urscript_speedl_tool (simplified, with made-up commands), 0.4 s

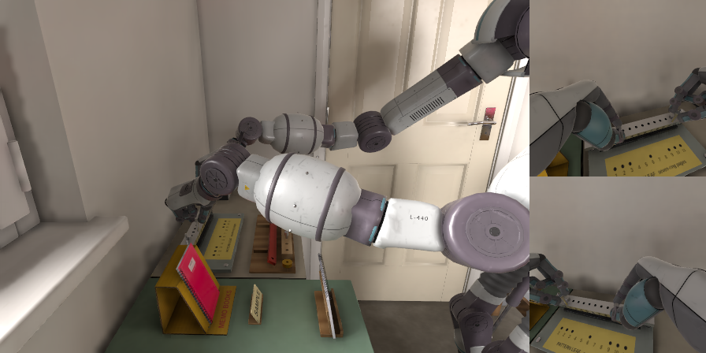R -181 376 899, -2 77 -63, -100 1 4, 0, tips 21 44 152, 24 71 154, 9 56 78. L -186 375 735, 3 86 52, 100 0 -6, 0, tips 21 -46 153, 24 -73 155, 9 -55 79. Base. Camera 485, -1 34 94, 100 2 0

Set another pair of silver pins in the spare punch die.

right: speedl(in_tool([-0.009, 0.038, 0.010, -0.01, 0.01, 0.00]), a=5)
right: rq_move(254)
right: set_thumb([0.000, 0.000, 0.000])
right: set_index([0.000, 0.000, 0.000])
right: set_middle([0.000, 0.000, 0.000])
left: speedl(in_tool([-0.006, -0.041, 0.010, 0.00, 0.00, 0.00]), a=5)
left: rq_move(255)
left: set_thumb([0.000, 0.000, 0.000])
left: set_index([0.000, 0.000, 0.000])
left: set_middle([0.000, 0.000, 0.000])
set_base([0.000, 0.000, 0.000])
